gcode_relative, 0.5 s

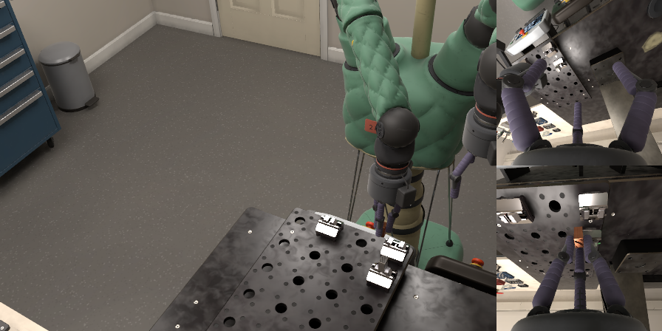R 620 142 101, 17 -1 -98, -48 87 -9, 17. L 620 311 298, 0 0 -100, 0 100 0, 102. Camera 1416 404 1024, -60 -45 -66, -52 85 -10

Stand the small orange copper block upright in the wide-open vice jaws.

T1 G91 G1 X-8.9 Y17.9 Z-13.6 A0.0 B0.0 C0.0 S0.0
